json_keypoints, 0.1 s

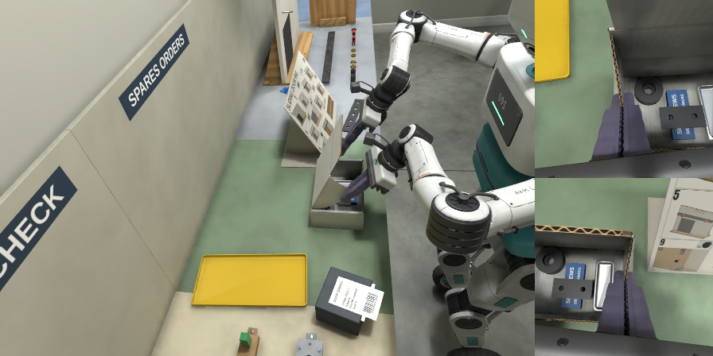R 509 -101 160, 49 -1 -87, -8 -100 -3, 2. L 506 102 132, 62 2 -78, 8 -100 3, 2. Base. Camera 499 795 891, 23 -69 -69, -97 -18 -14
{"right": {"points": [450.7, -99.8, 264.8, 510.4, -90.2, 160.6, 508.6, -111.9, 159.9]}, "left": {"points": [431.3, 99.4, 226.1, 506.6, 91.3, 132.4, 504.8, 113.2, 131.6]}, "base": [0.0, 0.0, 0.000]}

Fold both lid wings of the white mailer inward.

{"right": {"points": [437.7, -99.4, 253.0, 504.5, -91.1, 153.2, 502.9, -111.0, 152.5]}, "left": {"points": [421.1, 99.5, 212.9, 502.9, 92.5, 124.8, 501.3, 112.9, 124.1]}, "base": [0.2, 0.0, 0.000]}
